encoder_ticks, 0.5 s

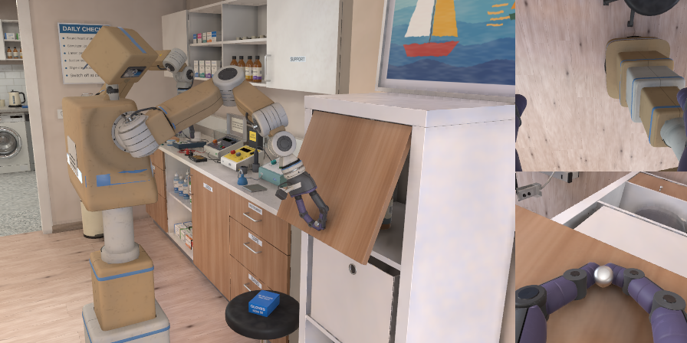R joints 118 -1 113 104 46 -1 62, 404 -586 1154, 31 -33 -89, -15 91 -39, 0, tips 0 -7 144, 0 8 145. L joints 142 34 -118 106 -84 41 -116, 351 279 1284, 0 0 -100, 0 -100 0, 126, tips 0 75 146, 0 -74 147. Torso joints 662. Camera -286 -1518 1578, 46 85 -24, 88 -48 0
3396,2032,3337,3228,2575,2042,2758,0,0,-7,144,0,8,145,3668,2432,708,3254,1096,2518,726,126,0,75,146,0,-74,147,662

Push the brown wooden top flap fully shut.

3313,2078,3450,3112,2488,1807,2910,0,0,4,140,0,-11,135,3668,2432,707,3254,1096,2518,725,126,0,75,146,0,-74,147,662
